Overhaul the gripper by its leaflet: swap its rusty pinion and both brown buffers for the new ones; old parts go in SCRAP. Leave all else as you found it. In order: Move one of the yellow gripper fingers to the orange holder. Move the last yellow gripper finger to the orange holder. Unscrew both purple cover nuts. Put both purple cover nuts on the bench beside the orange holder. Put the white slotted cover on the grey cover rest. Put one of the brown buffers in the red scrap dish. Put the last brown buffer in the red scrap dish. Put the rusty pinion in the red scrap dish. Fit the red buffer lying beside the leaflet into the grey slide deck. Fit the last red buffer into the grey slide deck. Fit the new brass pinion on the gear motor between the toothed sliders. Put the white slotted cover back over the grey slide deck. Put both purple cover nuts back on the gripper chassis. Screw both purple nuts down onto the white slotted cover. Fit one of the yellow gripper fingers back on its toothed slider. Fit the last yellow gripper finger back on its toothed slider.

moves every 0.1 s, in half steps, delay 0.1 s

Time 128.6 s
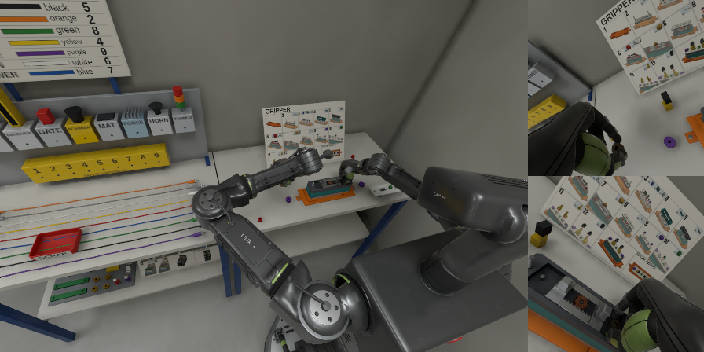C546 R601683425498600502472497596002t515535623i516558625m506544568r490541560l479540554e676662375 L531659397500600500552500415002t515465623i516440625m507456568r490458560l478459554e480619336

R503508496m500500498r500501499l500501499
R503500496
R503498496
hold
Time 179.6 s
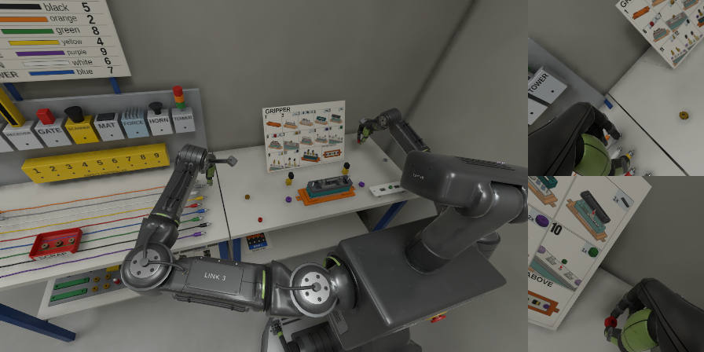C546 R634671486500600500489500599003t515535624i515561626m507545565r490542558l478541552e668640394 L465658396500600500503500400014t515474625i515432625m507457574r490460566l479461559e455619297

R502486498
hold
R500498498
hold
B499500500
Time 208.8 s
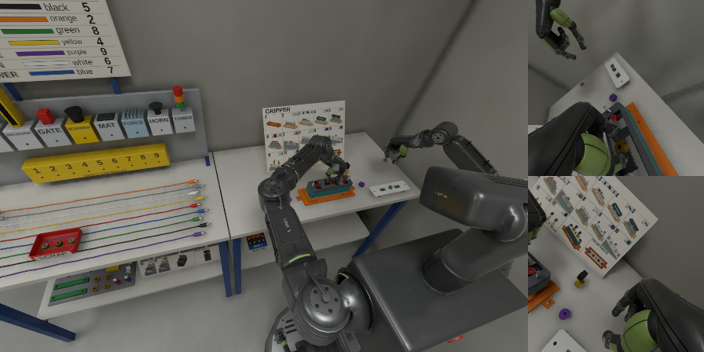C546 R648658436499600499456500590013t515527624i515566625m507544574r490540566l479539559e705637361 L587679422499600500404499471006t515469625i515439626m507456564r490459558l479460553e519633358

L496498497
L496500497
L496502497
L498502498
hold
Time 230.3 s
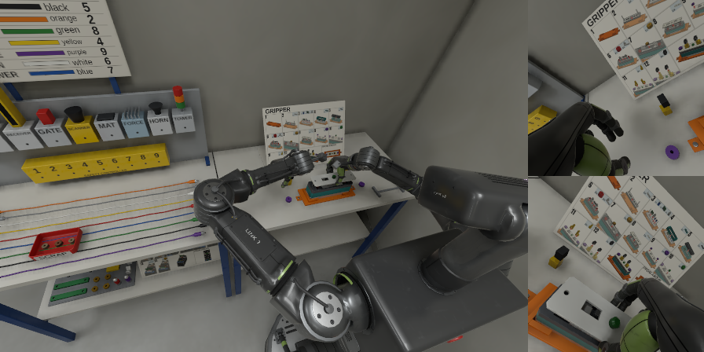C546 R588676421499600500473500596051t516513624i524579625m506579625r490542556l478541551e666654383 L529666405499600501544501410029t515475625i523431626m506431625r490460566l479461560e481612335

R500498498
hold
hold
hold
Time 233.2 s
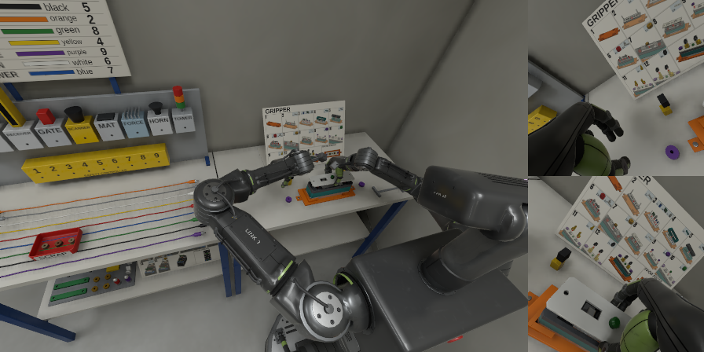C546 R587676421499600500473499596051t516513624i524578626m506579625r490543556l478541551e665654383 L529666405499600501545501410029t515475625i523431626m506431625r490460566l479461560e481612335

hold
R500498498
hold
R500500498
hold
R500500498
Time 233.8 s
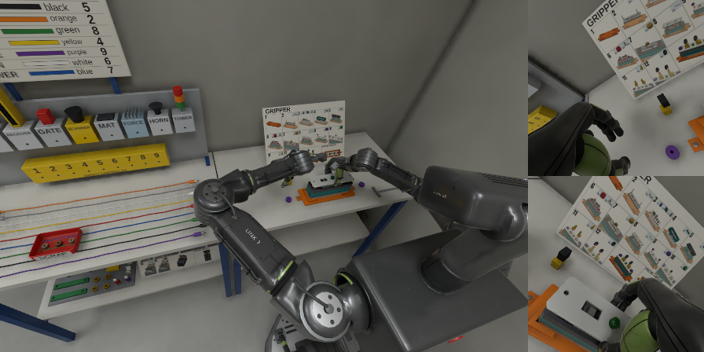C546 R587676421499600500473499596051t516513624i524578626m506579625r490543556l478541551e665655383 L529666405499600501545501410029t515475625i523431626m506431625r490460566l479461560e481612335

hold
hold
hold
R500500498
R500506498
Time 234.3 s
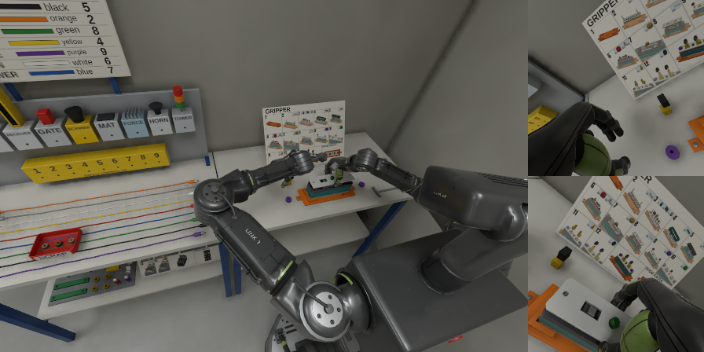C546 R587677421499600500473499596051t516513624i524578626m506579625r490543556l478541551e665655383 L529666405499600501544501410029t515475625i523431626m506431625r490460566l479461560e481612335

R500512498
R500514498
R500510498
R501504496
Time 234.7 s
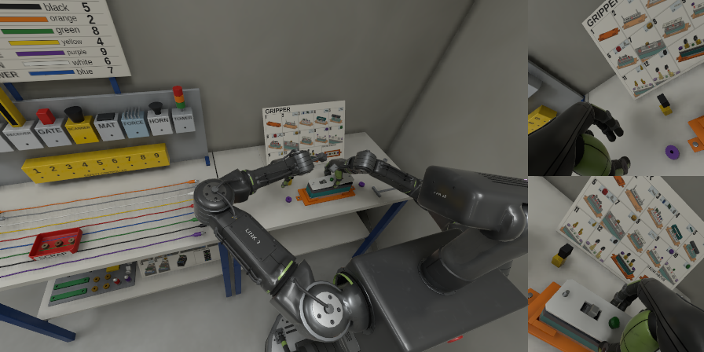C546 R587679421499600500473499596051t516513624i524578626m506579625r490543556l478541551e665656382 L529666405499600501544501410029t515475625i523431626m506431625r490460566l479461560e481612335

R501502496
R500502500
hold
R500500500
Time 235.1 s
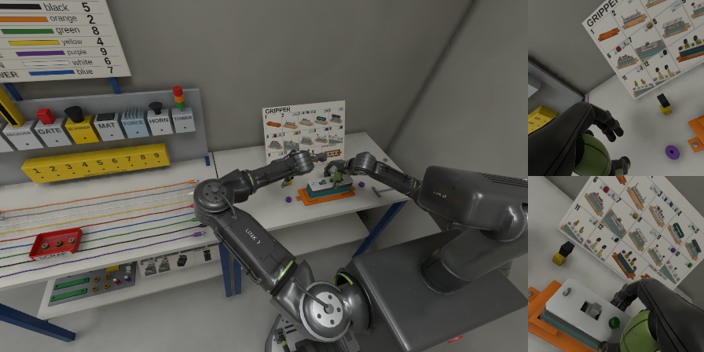C546 R587681421499600500473499596051t516513624i524578626m506579625r490543556l478541551e666657382 L529666405499600501544501410029t515475625i523431626m506431625r490460566l479461560e481612335

R500502500
R500502498
R501502496
hold
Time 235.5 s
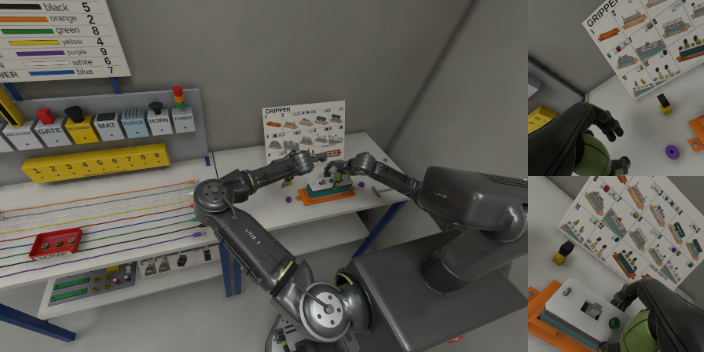C546 R587681421499600500473499596051t516513624i524578626m506578625r490543556l478541551e666657382 L529666404499600501545501410029t515475625i523431626m506431625r490460566l479461560e481612335

hold
R500500500
hold
hold
R500502498
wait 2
R500498498t501519498i500492499m499492499
Rt500506500i500497500m500497500
Rt500499500i500501500m500501500
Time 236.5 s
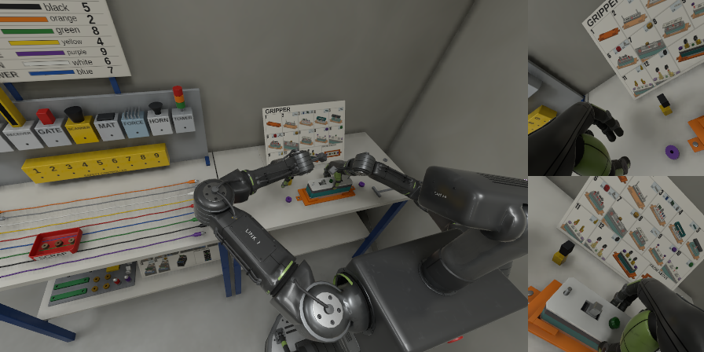C546 R587681421499600500473499596051t515512625i524578626m506579625r490543556l478541551e665657381 L529666405499600501545501410029t515475625i523431626m506431625r490460566l479461560e481612335

Rt500497500i500503500m500503500
Rt500496500i500505500m500505500
Rt500493500i500509500m500509500r500498504l500500503
Rt500496500i500507500m500506500l500499503
Ri500504500r500498507l501498506
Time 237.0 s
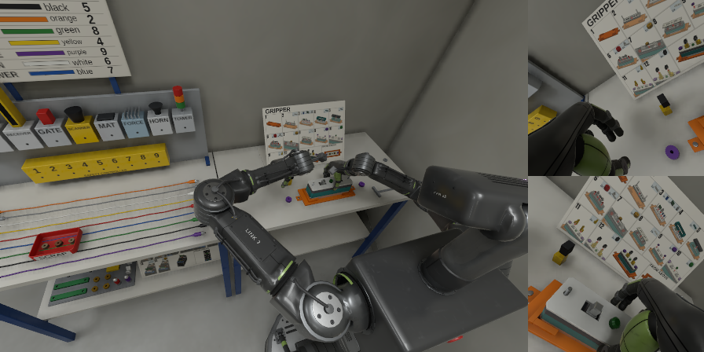C546 R587682421499600500473499596062t515508625i524584626m506584625r490543556l478541552e666657381 L529666405499600501544501410029t515475625i523431626m506431625r490460566l479461560e481612335

hold
Rt500501500r500500504l500500503
Rr500500502l500500502
R500494498i500499500r500500502l500500502
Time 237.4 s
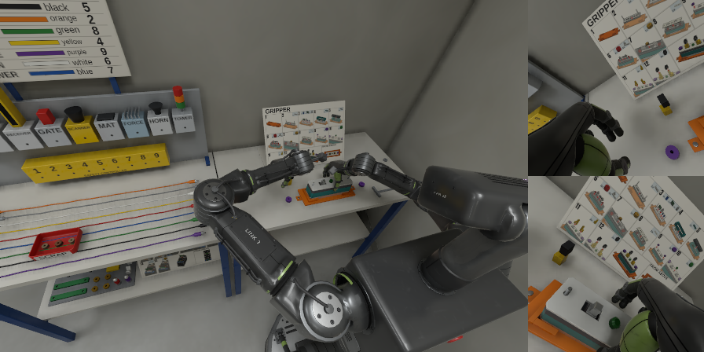C546 R587682421499600500473499596067t515506625i524588626m506588625r490541563l479540557e666657381 L529666405499600501544501410029t515475625i523431626m506431625r490460566l479461560e481612335

R500488500r500500502
R500468500
R500448498
R500448498
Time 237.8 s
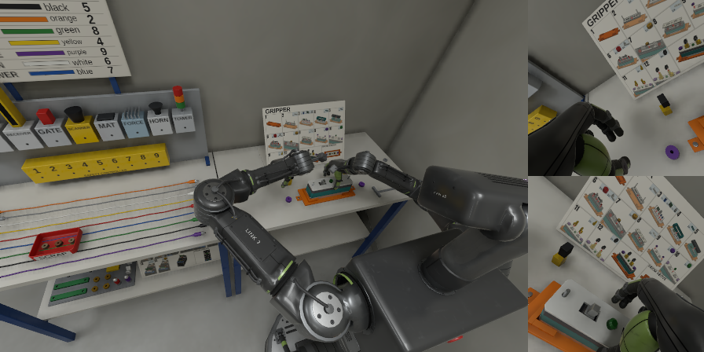C546 R587679421499600500474499596066t515506625i524587626m506588625r490541565l479539559e665656382 L529666405499600501545501410029t515475625i523431626m506431625r490460566l479461560e481612335

R500462498
R500480498
R500492498
hold
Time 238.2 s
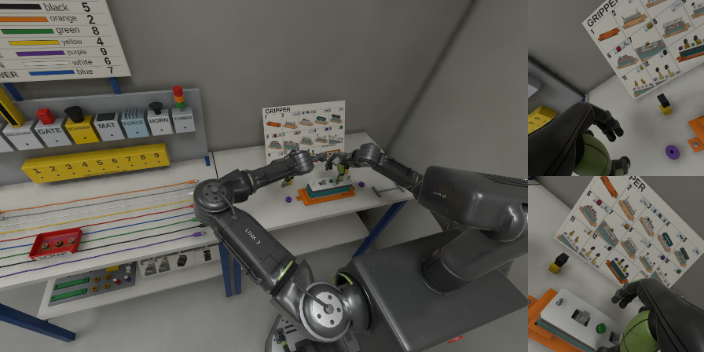C546 R587671421499600501473499596066t515506625i524587626m506588625r490541566l479539559e664652384 L529666405499600501545501410029t515475625i523431626m506431625r490460566l479461560e481612335

hold
R512498502500498500500t500505500i500496500m500494500 L512500502
R527498506500494500500t500512500i500490500m500488500 L527506506
R555498514500488500500i500489500m500488500 L549518511
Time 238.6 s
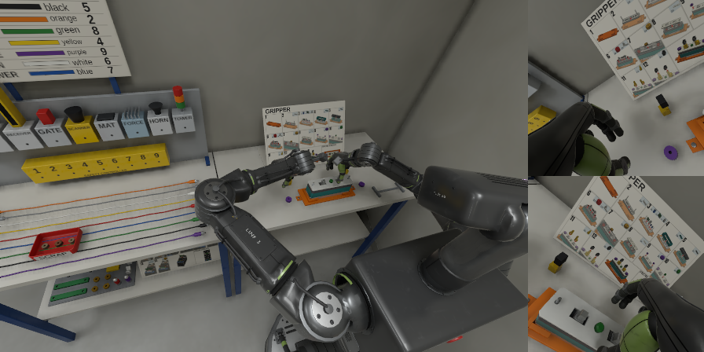C546 R589671422499600500472499596061t515509625i524585626m506585625r490541566l479539559e664652384 L531667405499600501545501410029t515475625i523431626m506431625r490460566l479461560e481612336

R578500521498482500500t500511500i500489500m500488500 L560530515
R593498526498478500500t500509500m500495500 L551548511
R599498529500476500500t500503500i500493500m500495500 L531564507e525528524
R597498528500476502500t500503500m500497500 L512572502
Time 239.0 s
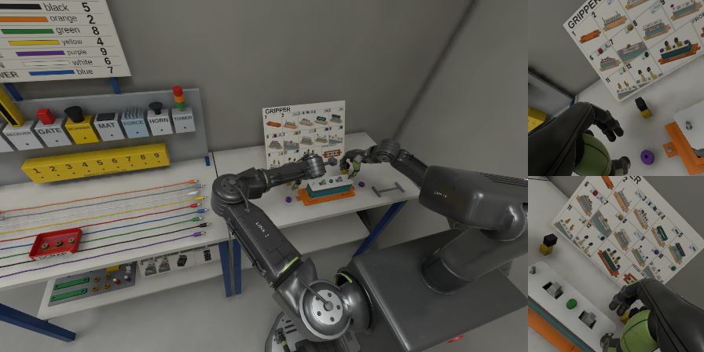C546 R606671427500600500459500591035t515522625i524573626m506572625r490541566l479539559e679651378 L541676408498600500545501410029t515475625i523431626m506431625r490460566l479461560e489616343

R595498526498478502500t500502499i500497499m500498500 L502568498
R589504525500480500500t500511498i499494499m500495499r500500498l500500499 L499552496
R576516521500482500500t500504499i500498499m500499499r500499500l500499500 L498530498
R551538511500488500500t500510498i499495499m500495499r500500498l500500499e528496474 L498512498
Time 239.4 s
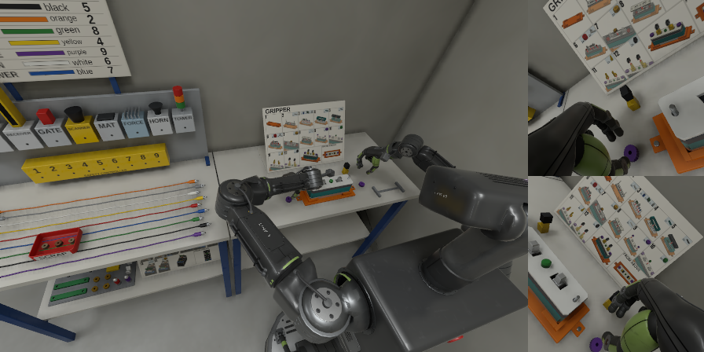C546 R626672433499600500445500583024t515528624i523566625m506568625r490541565l478539559e694647369 L542689409498600500545501410029t515475625i523431626m506431625r490460566l479461560e491623345

R525560506500494498500t499496501i500503501m500502501r500500501l501500501e517506480
R510570499i500503501
R502568498
R498548498
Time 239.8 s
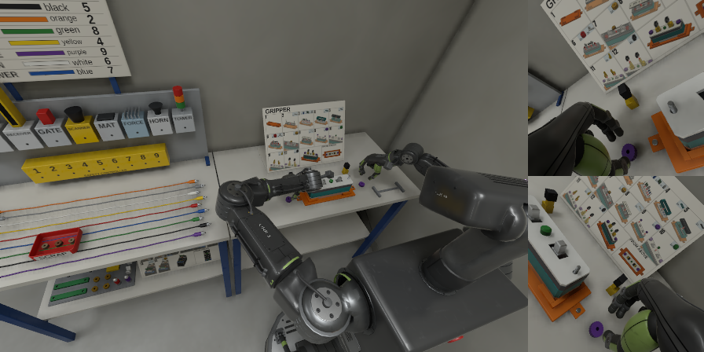C546 R631685435500600499441501581027t515527624i523568626m506568625r490540565l479539560e699648364 L542690408499600500545501410029t515475625i523431626m506431625r490460566l479461560e491625346

R498530498
hold
R499502496
hold
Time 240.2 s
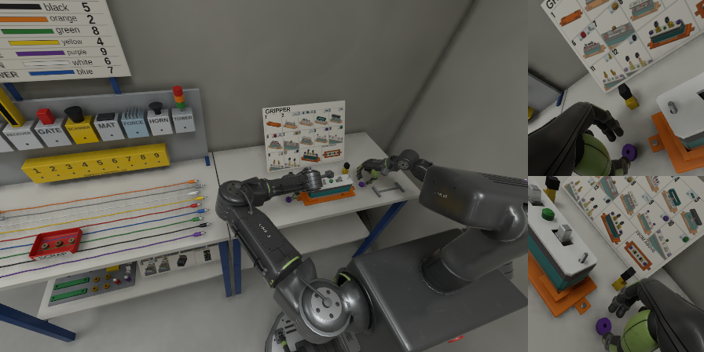C546 R631691435500600499441500581028t514526624i523568626m506569625r490541566l479539560e699651363 L542690409499600501545501410029t515475625i523431626m506431625r490460566l479461560e491624346

hold
R498502498 L498504498i500501500
R498508498 L498512498
R498516498 L499524496500500498500
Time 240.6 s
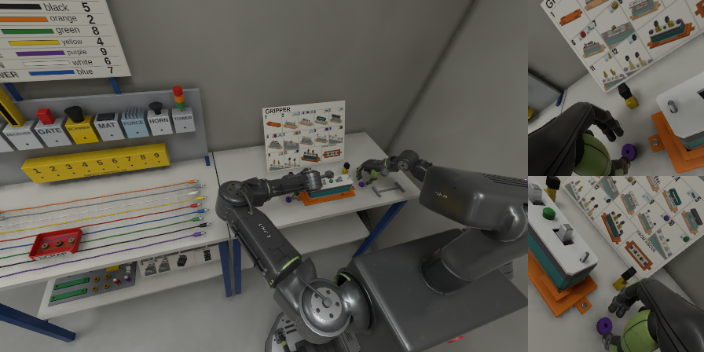C546 R631692435500600499441501581028t514526624i523568626m506569625r490541566l479539560e699651362 L542691409499600501545501410029t515475625i523432626m506431625r490460566l479461560e491625346

R500522498 L497530495
R498522498 L497530495
R498518498 L498524498
R498510498 L500516498e504504503
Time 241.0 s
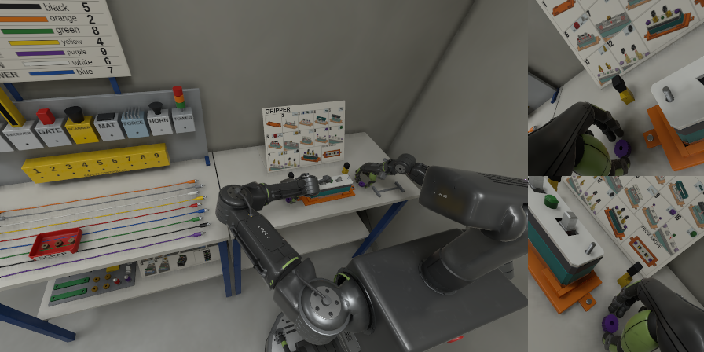C546 R631697435500600499441501581028t514525624i523568626m506569625r490541566l479539560e699652362 L542697408499600500545501410029t515475625i523432626m506431625r490460566l479461560e491628345

R500506498 L498508498
hold
Lt501499500
R498500500500500500500t501505500i500494500m500495500 Lt500495500i500506500m500505500
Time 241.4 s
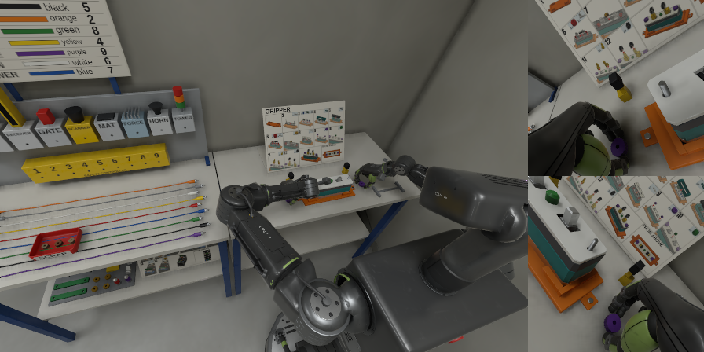C546 R631698435499600499441500581028t514525624i524569626m506569625r490541566l479539560e699653362 L542698408500600501545501410028t515475624i523432626m506431625r490460566l479461560e492629346

hold
Rt500505500i500494500m500495500 Lt500495500i500506500m500505500
Rt500500499i500498500m500499500 Lt500493500i500506500m500505500
Rt500506499i500496499m500497499l500500499 Lt501498499i500501499m500505500
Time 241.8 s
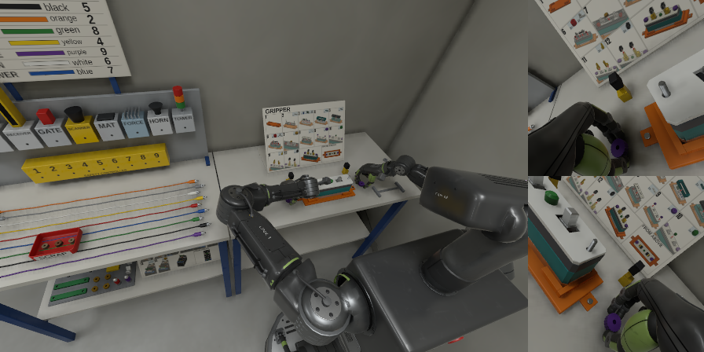C546 R631698435499600500441500581022t515528625i524565626m506565626r490541566l479539560e699653362 L542698408500600500544501410022t514474625i524437626m506436625r490460566l479461560e492629346

Rt501511497i499494498m500495498r500500497l500500497 Lt501495499i500502499m500501500
Rt501515496i499492497m500493497 Lt501489497i499504498m500502498r500500498l500500499
R501500496 Lt502483496i499507498m500504497r500500497l500500497
Rt501514496i499492498m500493497r500500497l501500498 Lt502482495i499508498m500506497l501500497
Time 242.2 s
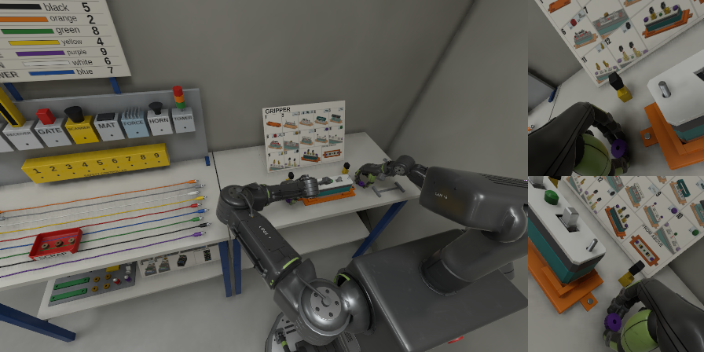C546 R631698435499600500441500581019t515530624i524564625m506564625r490540563l479539557e699653362 L542698408500600500544500410020t515474625i524439625m506437625r490460565l479461559e492629346

Rl501501498 Lr500500497
Rr500500497l501500498 Lr500500497l501499497
Rr499500497l500500498
Lr500500497
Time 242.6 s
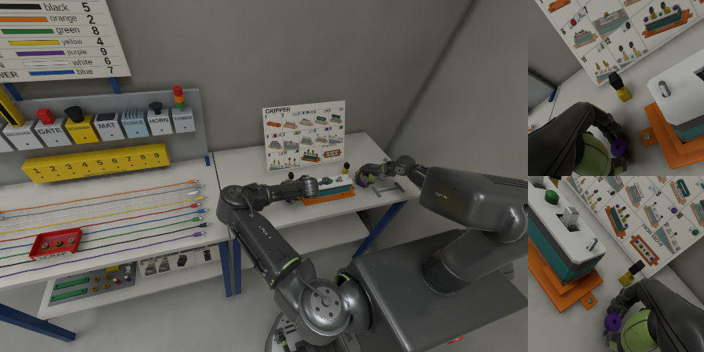C546 R631698435499600500441500581019t515530624i524564626m506564625r491540560l480540555e699653362 L542698408500600500544501410019t515472624i524439626m507438625r490460562l479460555e492629346

Rr500501497l500500498 Lr500500497l500500498
hold
R498498498 L498500498r500499497l500500498
R498488498r499501499l500501499 L498490498
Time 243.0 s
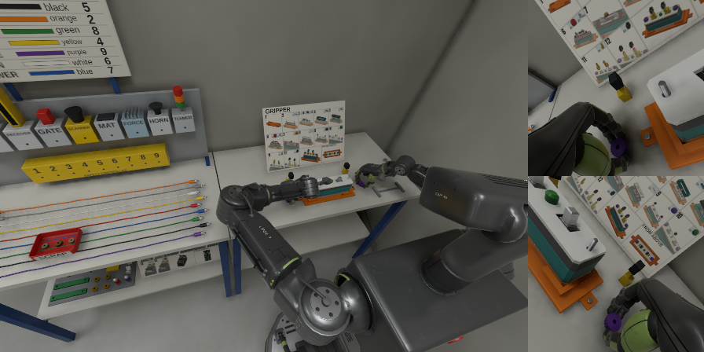C546 R631698435499600500441500581019t515530624i524564626m506564625r491541557l479540553e699653362 L542698408500600500544501410019t515472624i524439626m507438625r490460559l479460553e492629346

R498472498 L498476498
R498442498 L496448497r500499499l500499499
R498418498r500501499l500501499 L498426498
R498406498 L498412498e495452495
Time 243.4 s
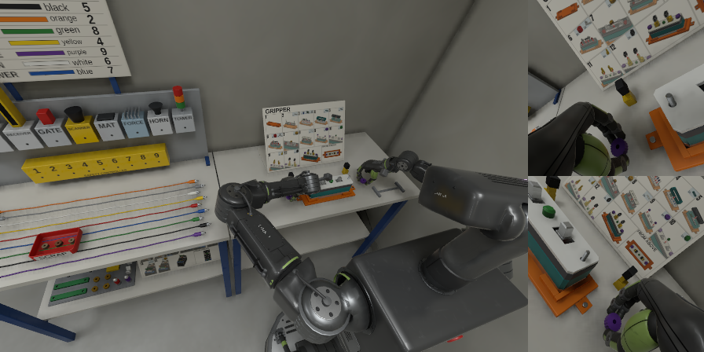C546 R631690435499600499441500581019t515530624i524564626m506564625r490542557l478541552e699651362 L542691408499600501545501411019t515472624i524439626m507437625r490459557l479460552e491627345

R496408497500498500500 L500412498r499499499l500499499e499448496
R490418497500488502500 L510416501500498500500e508454501
R485438494500476502500 L523432505500494500500e523466511
R475460490500458500500 L551452513500490500500e554474532
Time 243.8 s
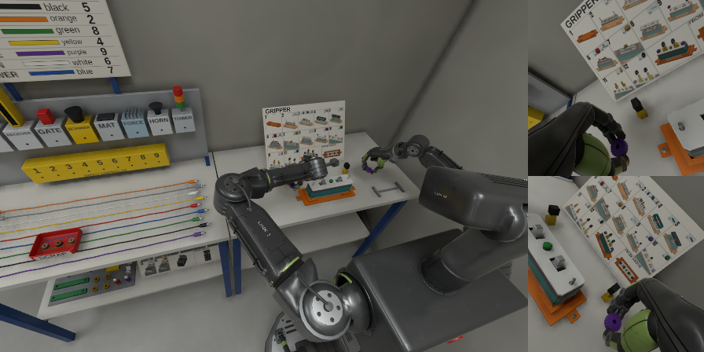C546 R630672434499600500436500577019t515530624i524564626m506564625r490542556l478541551e698646365 L544673409500600501546501411019t515472624i524439626m507437625r490458556l478458551e490616344

R464482487500442500500 L576476519500484500500
R460494484500432500500 L588492523500482500500
R458498484500430500500 L584500522500482500500
R456498483500430500500 L557502512500488500500
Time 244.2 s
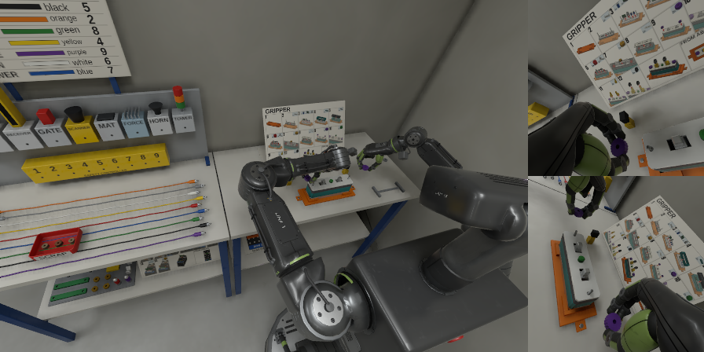C546 R623669432500600500409500542019t515530624i524564626m506564625r490542556l478541551e693646370 L560669414499600501556501417019t515472624i524439626m507437625r490458556l478458551e506613353

R456496481500430500500 L530502504502494500500
R454496481500430502500 L510500499
R456498483500430502500
R462500484500436500500
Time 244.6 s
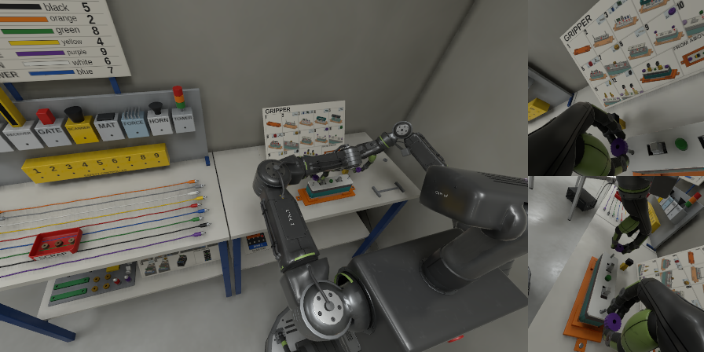C546 R614669429499600499400499491019t515530624i524564626m506564625r490542556l478541551e681647378 L566669415499600501559501420019t515472624i524439626m507437625r490458556l478458551e515615357

R468500487500446500500
R479502491500464500500
R489502492500480500500
R495500495
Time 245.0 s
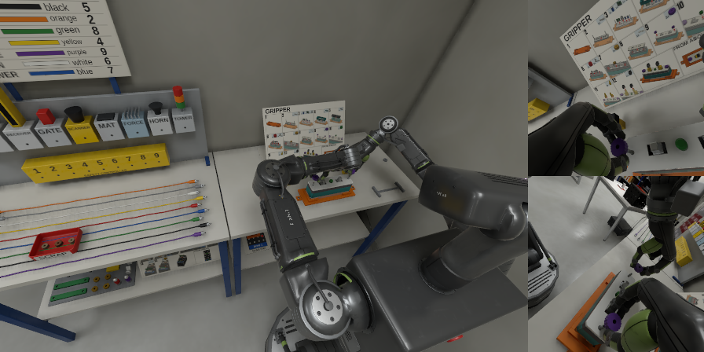C546 R608670427499600499409499458019t515530624i524564626m506564625r490542556l478541551e670646384 L566669415499600501559501419019t515472624i524439626m507437625r490458556l478458551e515615357

hold
hold
R500504498 L498506500
R500510498 L496512499
R500514500 L496516499
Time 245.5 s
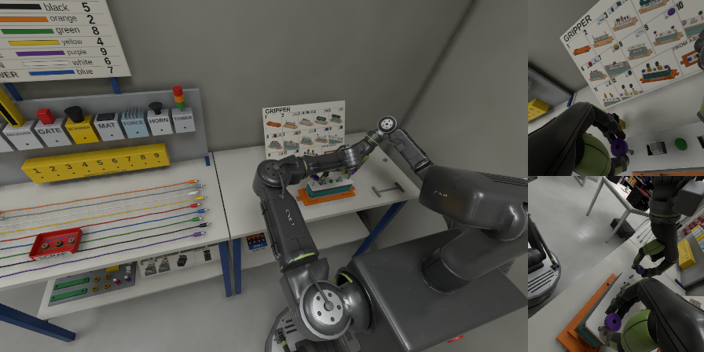C546 R608670427499600499410499456019t515530624i524564626m506564625r490542556l478541551e669646384 L566670416499600501559502419019t515472624i524439626m507437625r490458556l478458551e515615357

R500510500 L496514499t502485496i498509497r500499500
R500504498 L498508498
Le502498500
R498498498502500500500
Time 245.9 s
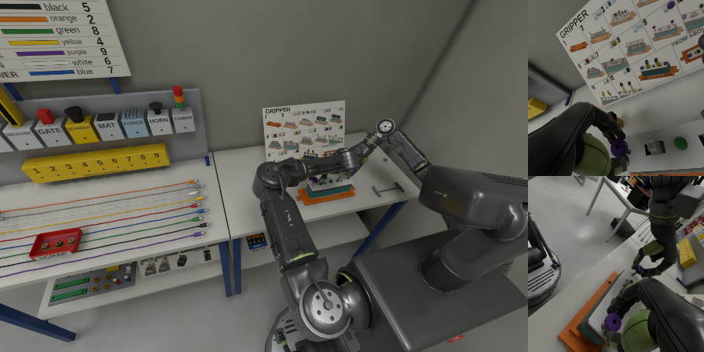C546 R608673427499600499410499456019t515530624i524564626m506564625r490542556l478541551e669647384 L566673416499600501559502419019t515472624i524439626m507437625r490457556l478458551e515617357

hold
Rt502514496i498492497m500494498r500501500
R498500498 L498498498
R499502496 L498500498
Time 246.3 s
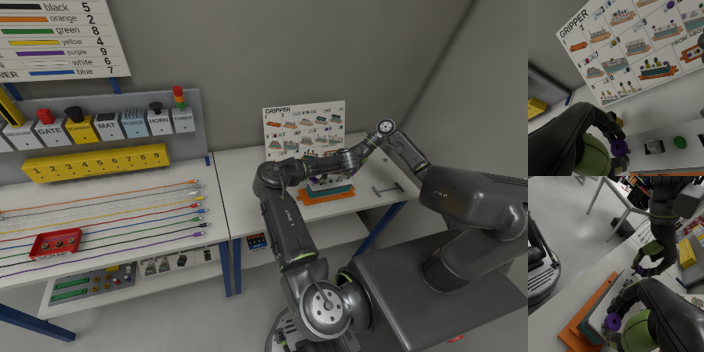C546 R608673427499600500410499456019t515530624i524564626m506564625r490543556l478541551e669647384 L566673416499600501559501419019t515472624i524439626m507437625r490457556l478458551e515616357

R498502498 L498502498
hold
hold
R497498495 L499498496
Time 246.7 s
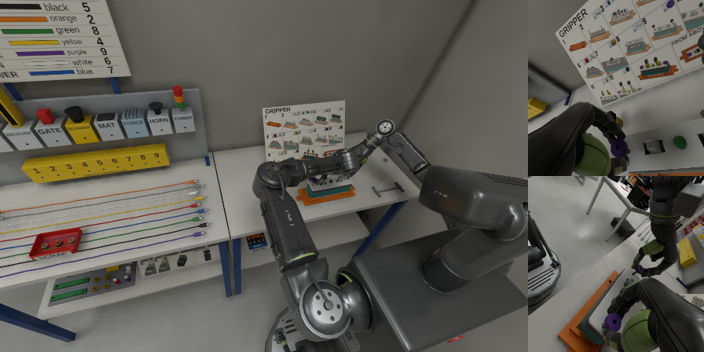C546 R608674427499600500410499456019t516530624i524564625m506564625r490543556l478541551e669648384 L566674416499600501559502419019t515472624i524439626m507437625r490457556l478458551e515617357

L499500496
R501500496 L499500496
hold
L500498498
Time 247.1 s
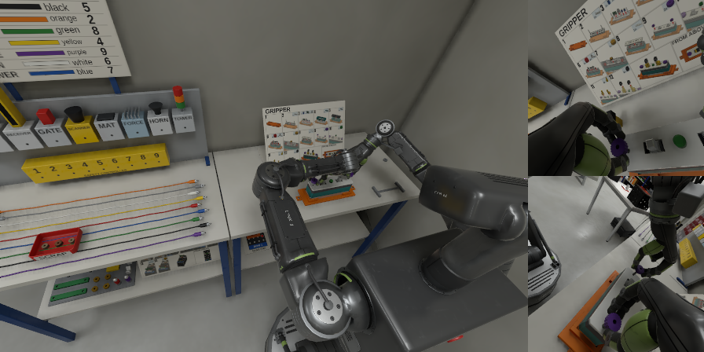C546 R608674427499600500410499456019t516530624i524564625m506564625r490543556l478541551e669648384 L566674416499600501559502419019t515472624i524439626m507437625r490457556l478458551e515617357

R500498498 L500500500
R498500500
L498500498
R497500495 L499502496
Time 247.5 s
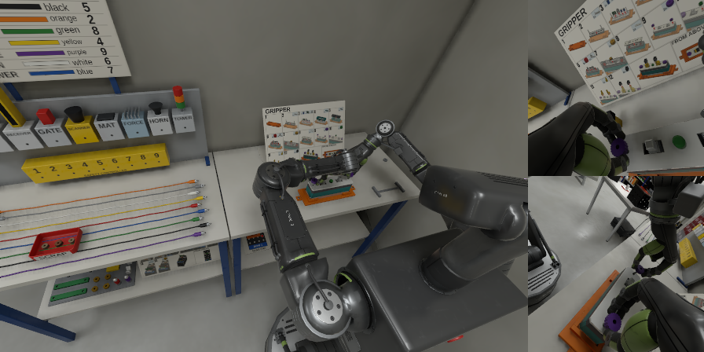C546 R608675427499600499410499456019t516530624i524564625m506564625r490543556l478541551e669648384 L566674416499600501559502419019t515472624i524439626m507437625r490457556l478458551e515617357

R499504496 L499504496
R498506498 L499506496
R498508498 L498508498
R499508496 L498508498
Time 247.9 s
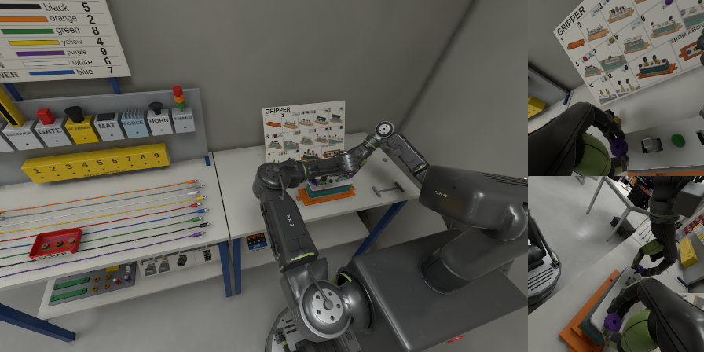C546 R608676427499600500410499456019t516530624i524564625m506564625r490543556l478541551e669648384 L566676416499600501559502419019t515472624i524439626m507437625r490457556l478458551e515618357

R499506496 L498506498
R498504498 L498504498
L498502498
hold
